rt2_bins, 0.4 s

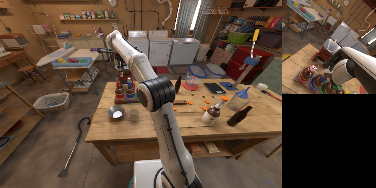R 757 285 362, -1 -1 -100, 100 3 -1, 15, tips 22 48 177, 34 85 178, 9 85 177, -14 59 86, -30 57 78. Base. Camera 26 154 747, 75 -4 -66, -5 -100 0

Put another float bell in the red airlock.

0 143 165 121 128 128 147 255 128 128 128 128 128 128 128 128 128 128 128 128 128 128 128 128 128 128
